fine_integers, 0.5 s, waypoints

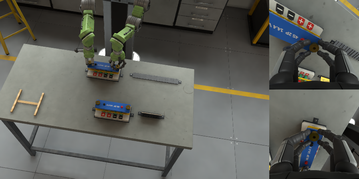R 552 -90 109, 0 0 -100, -96 -28 0, 18, tips 18 -17 147, 18 17 146, -18 17 147, -18 -17 147. L 549 100 110, 0 0 -100, -46 89 0, 19, tips 19 17 146, 18 -17 146, -18 -17 146, -18 17 146. Base. Camera 1629 290 1548, -54 -3 -84, -15 99 6
55161,-8980,10933,-25149,18826,12,1794,1814,-1693,14656,1842,1701,14634,-1842,1703,14651,-1842,-1732,14656,54929,9986,10978,-7409,30520,44,1868,1863,1729,14640,1842,-1739,14617,-1842,-1716,14634,-1842,1736,14637,0,0,0

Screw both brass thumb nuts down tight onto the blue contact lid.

55199,-9020,10938,-31162,3528,-44,1854,1813,-1642,14654,1842,1737,14636,-1842,1739,14629,-1842,-1786,14646,54933,10002,10969,-21818,22571,-13,1980,1836,1756,14650,1842,-1747,14607,-1842,-1757,14637,-1842,1749,14673,-18,6,2
